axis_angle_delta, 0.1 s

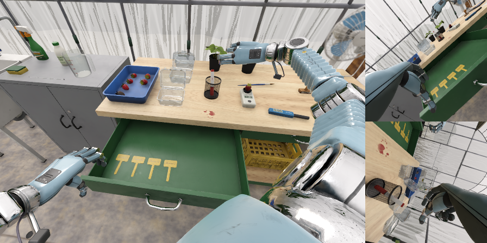R 517 -632 374, 80 -46 -38, 50 87 0, 36, tips 16 63 127, 25 115 128, 7 115 127, -9 63 72, -21 61 62. L 437 47 203, 5 -7 -100, -61 79 -9, 80, tips 16 -41 127, 24 -137 127, 6 -137 127, -11 -138 122, -28 -141 106. Camera 94 -49 671, 56 -42 -71, -60 -80 0

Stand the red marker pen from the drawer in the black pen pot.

right position: -0.2 -0.2 0.2; rotation: -0.50 -0.59 0.63 0.1; gripper: 3.6; thumb: 0.0 0.0 0.1; index: 0.0 0.0 0.0; middle: 0.0 0.0 0.0; ring: 0.0 0.0 0.0; little: 0.1 0.0 0.0
left position: 0.0 0.0 0.0; rotation: 0.49 -0.11 0.86 0.1; gripper: 7.9; thumb: 0.0 0.0 0.0; index: 0.0 0.1 0.0; middle: 0.0 0.0 0.0; ring: 0.0 0.0 0.0; little: 0.0 -0.1 0.0
